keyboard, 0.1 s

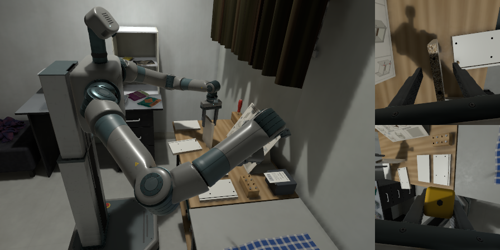R 208 516 683, -8 84 54, -1 54 -84, 42. L 173 751 1338, -1 100 0, -95 -1 -32, 70. Base. Camera 909, 2 50 87, 100 -4 0

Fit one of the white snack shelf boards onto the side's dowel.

R> x10 L> r2 w1 k3 l1
